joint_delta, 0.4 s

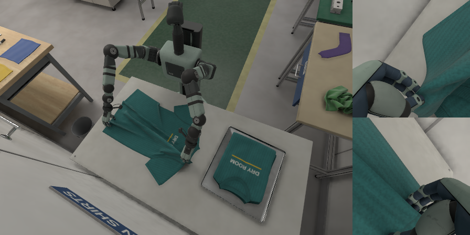R joints 131 31 19 91 21 -2 -30, 614 -294 814, 1 1 -100, 100 -1 1, 40, tips 12 7 105, 18 60 105, 3 58 105, -11 57 102. L joints 131 -7 -39 82 -40 -10 12, 626 303 888, -1 0 -100, -100 0 1, 0, tips 14 -36 103, 19 -48 105, 5 -48 105, -10 -43 102. Torso joints 584. Base. Camera 836 429 1859, -38 -26 -89, -44 90 -8

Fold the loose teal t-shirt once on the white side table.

R496501499502498505499493t500500500i500491500m500493500r500494500 L500500500499500499501500t504470481i498520491m500510495r500500500 B500500500
